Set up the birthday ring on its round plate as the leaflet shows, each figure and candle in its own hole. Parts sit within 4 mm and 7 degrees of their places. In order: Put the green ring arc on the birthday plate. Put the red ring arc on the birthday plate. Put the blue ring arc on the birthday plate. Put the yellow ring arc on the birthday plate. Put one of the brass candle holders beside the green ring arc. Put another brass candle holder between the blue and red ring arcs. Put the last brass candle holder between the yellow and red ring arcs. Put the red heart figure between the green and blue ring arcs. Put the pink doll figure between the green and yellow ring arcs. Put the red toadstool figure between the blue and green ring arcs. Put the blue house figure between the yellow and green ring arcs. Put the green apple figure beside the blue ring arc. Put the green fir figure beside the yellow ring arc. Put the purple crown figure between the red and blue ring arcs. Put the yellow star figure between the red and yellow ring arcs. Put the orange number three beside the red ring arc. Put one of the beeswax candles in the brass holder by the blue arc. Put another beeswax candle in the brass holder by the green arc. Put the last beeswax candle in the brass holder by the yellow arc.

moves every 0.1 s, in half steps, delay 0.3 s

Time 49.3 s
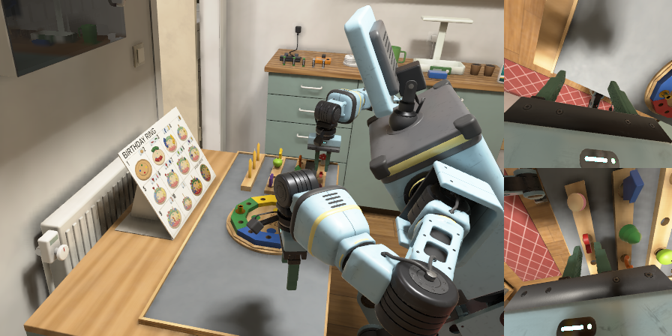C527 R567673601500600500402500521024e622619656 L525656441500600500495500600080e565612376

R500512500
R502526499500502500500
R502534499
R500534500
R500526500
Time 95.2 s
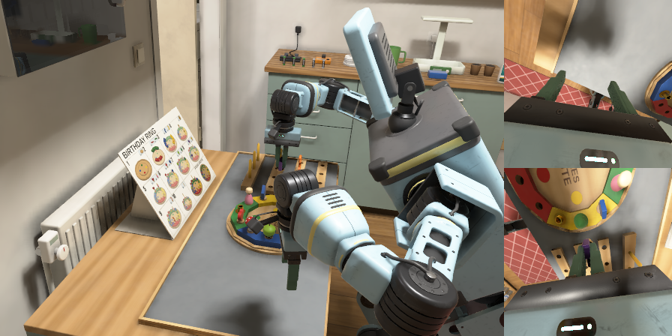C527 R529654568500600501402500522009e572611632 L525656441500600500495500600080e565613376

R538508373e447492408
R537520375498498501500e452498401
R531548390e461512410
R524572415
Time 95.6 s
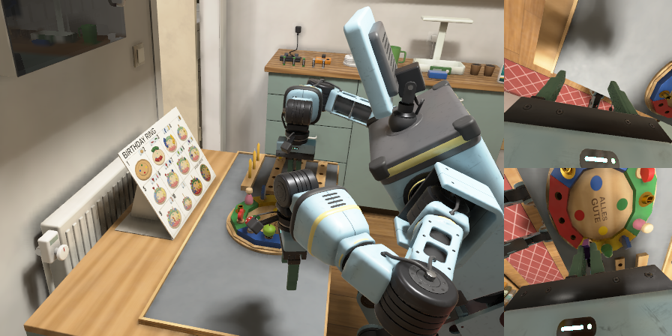C527 R536653540500600501402500522009e560607615 L525656441500600500495500600080e565612376

R513572450499500498500
R506556481
R500530497
hold
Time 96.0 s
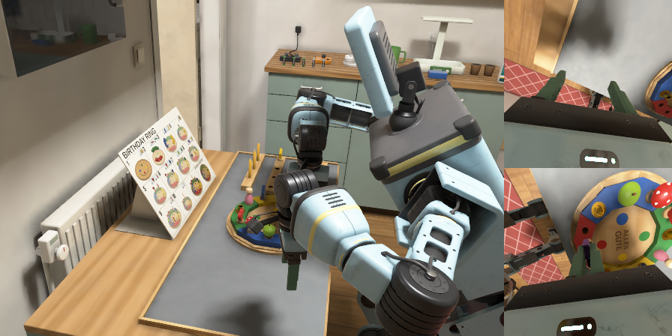C527 R543664518500600501402500521009e551609596 L525656441500600500495500600080e565612376

hold
hold
hold
hold
R498500501
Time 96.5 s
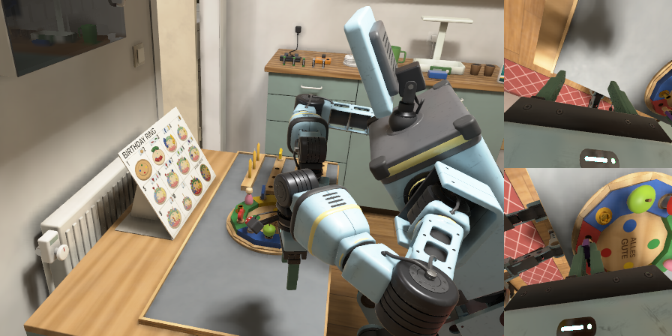C527 R543670517500600500402500521009e550614594 L525656441500600500495500600080e565612376

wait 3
R500508500
R499514498500502500500
R499518498
R499518498
R500520500
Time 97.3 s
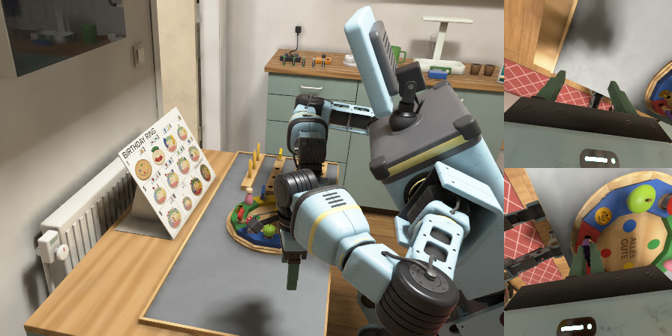C527 R543671517500600500402500521009e550614594 L525656441500600500495500600080e565612376

R500520500
R500520500
R500514500
hold
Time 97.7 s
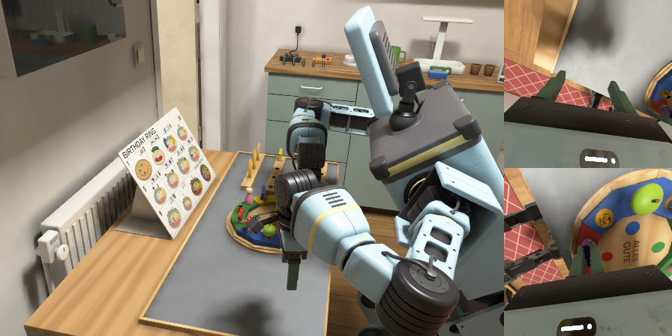C527 R542675517500600500402500522009e549616593 L525656441500600500495500600080e565612376

R500502500
hold
hold
R500502500500500500510
R500502500500500500509
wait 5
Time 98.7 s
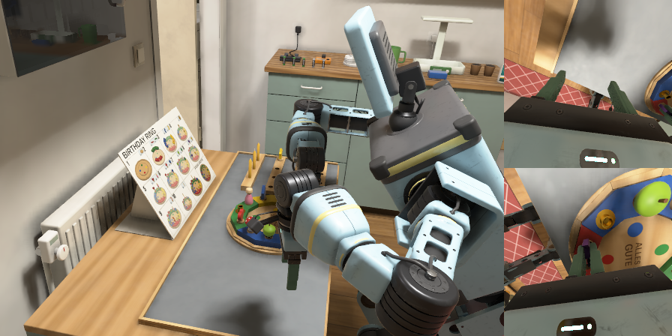C527 R542677517500600500402500522009e549618593 L525656441500600500495500600080e565612376

hold
R500488500
R500468500
R500442503e502462503
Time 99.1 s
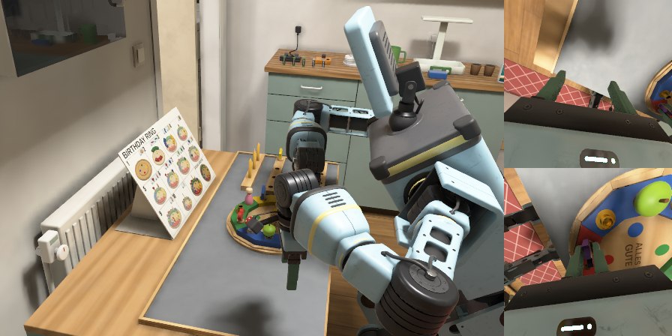C527 R542677517500600501402500522018e549618593 L525656441500600500495500600080e565612376

R500418507e505448504
R498420531
R495448571
R493480605
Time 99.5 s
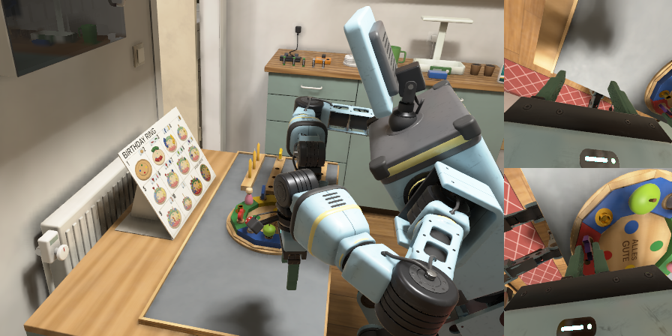C527 R542671517500600500402500522018e550614594 L525656441500600500495500600080e565612376

R491500622
R489510630e561510609
R491514629e570510605
R491512629500500500503e578516599
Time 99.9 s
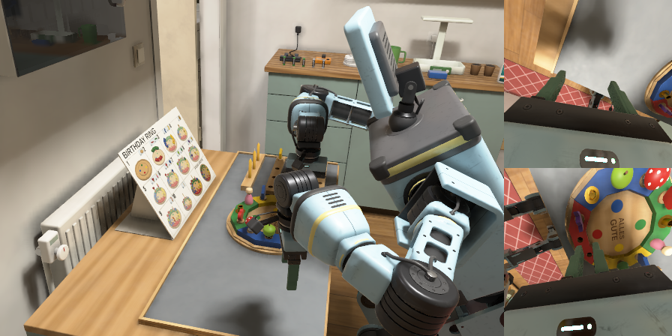C527 R542659527500600500402500522018e555609606 L525656441500600500495500600080e565612376

R491514629e582516586
R491512629
R491512629
R491512629
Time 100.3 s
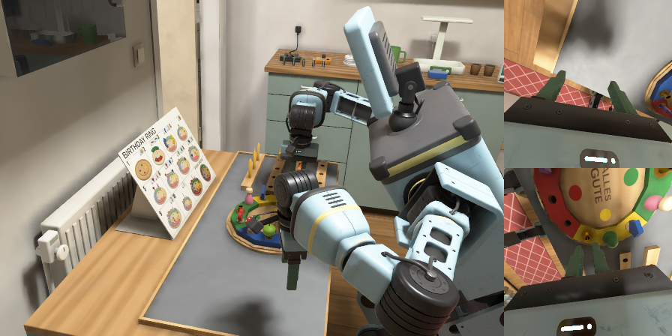C527 R540661559500600500402500522020e570612630 L525656441500600500495500600080e565612376

R489512630501500502500
R489512630501500502503e575504537
R489512630
R488510628
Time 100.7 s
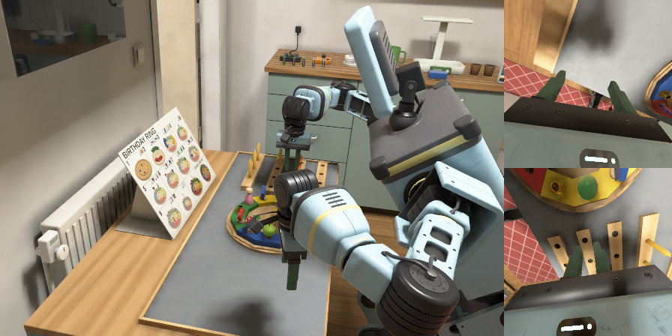C527 R538664587500600500402501522021e589616645 L525656441500600500495500600080e565612376

R489512630
R490512627
R490512624
R492510603e519498506
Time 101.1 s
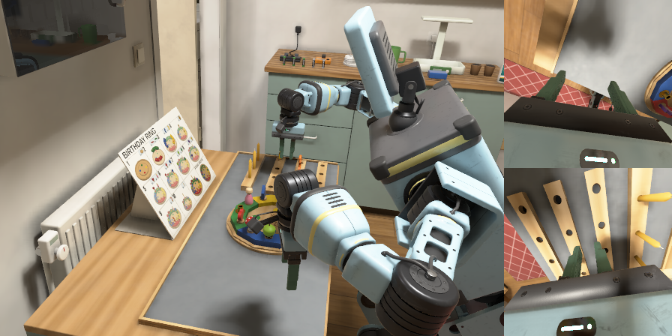C527 R536666615500600500402500522024e604618652 L525656441500600500495500600080e565612376

R493508575
R495502544
R498500517
hold
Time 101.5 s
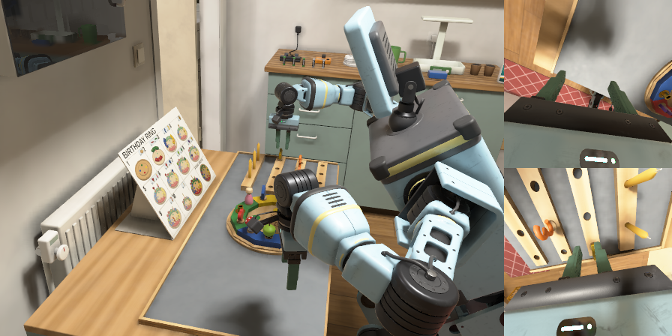C527 R534669641501600500402501522024e610619654 L525656441500600500495500600080e565613376

hold
hold
hold
hold
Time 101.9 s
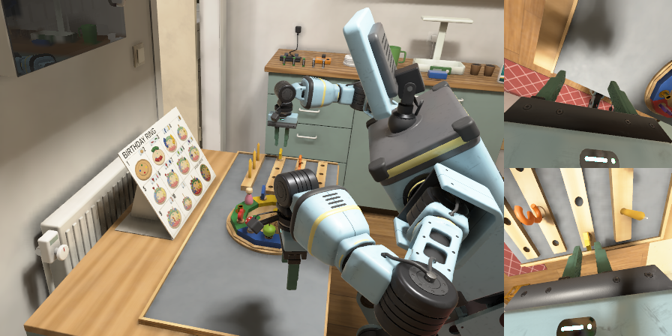C527 R534669647500600500402500522024e610619654 L525656441500600500495500600080e565613376

hold
R500500497
hold
R500500500
hold
R500502500
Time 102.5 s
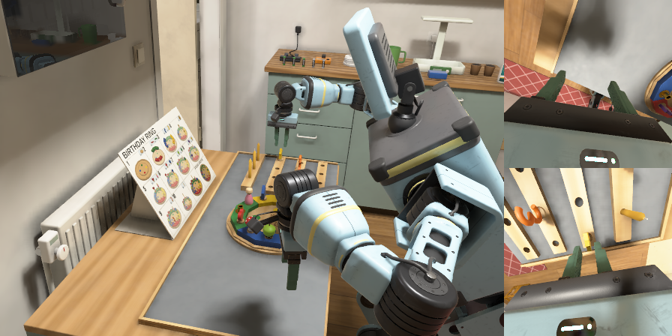C527 R534670647500600500402500522024e610619654 L525656441500600500495500600080e564613376

R502514499
R502528499
R501540502
R500542500
R500532500
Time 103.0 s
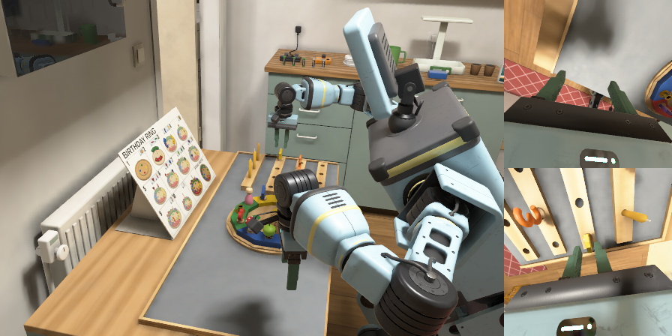C527 R534672647500600500402500522024e611619654 L525656441500600500495500600080e564613376

R500520500500500500476
R500510500
R500504500
hold
